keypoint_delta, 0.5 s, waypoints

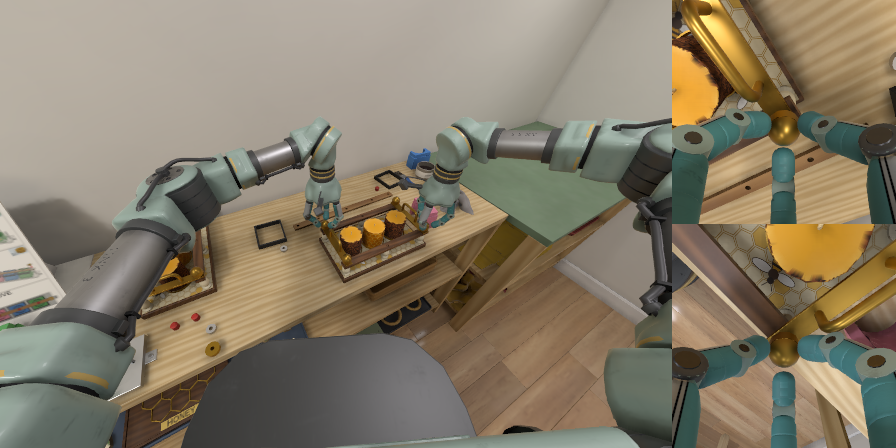R 258 450 452, 0 100 0, 69 0 73, 24, tips 0 -20 146, 18 10 146, -17 10 147. L -32 451 459, 0 100 0, -90 0 -43, 24, tips 0 20 147, 17 -10 147, -17 -10 146. Base. Head -4 45. Camera 553, 0 71 70, 100 0 0

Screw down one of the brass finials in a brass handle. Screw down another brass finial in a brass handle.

R500503500534500490466500514t500500500i500500500m500500500 L500502501511501479489501519t500500500i500500500m499501500 B500500500
